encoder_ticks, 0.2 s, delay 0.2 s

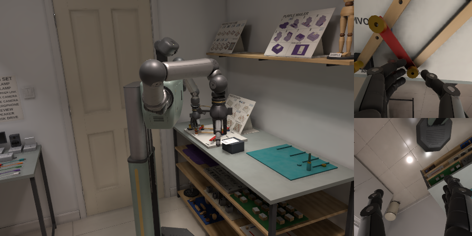R joints 163 60 -142 130 -84 33 55, 379 -346 374, 0 -1 -100, 0 100 -1, 126, tips 0 -75 145, 23 74 147, 0 74 147, -23 74 147. L joints 22 115 -90 97 -23 17 -154, 122 704 71, 0 -1 -100, 54 -84 1, 33, tips 0 26 145, 23 -23 146, 0 -24 147, -23 -23 146. Torso joints 793. Base. Camera 457 -1538 800, -21 94 -27, 98 20 -5
3900,2734,431,3523,1090,2418,2678,126,0,-75,145,23,74,147,0,74,147,-23,74,147,2298,3356,1024,3147,1789,2245,291,33,0,26,145,23,-23,146,0,-24,147,-23,-23,146,793,0,0,2048

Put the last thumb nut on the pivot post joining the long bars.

3902,2734,432,3522,1089,2420,2678,126,0,-75,145,23,74,147,0,74,147,-23,74,147,2307,3409,1048,3178,1756,2265,283,39,0,29,145,23,-28,146,0,-27,146,-23,-28,146,792,0,0,2048
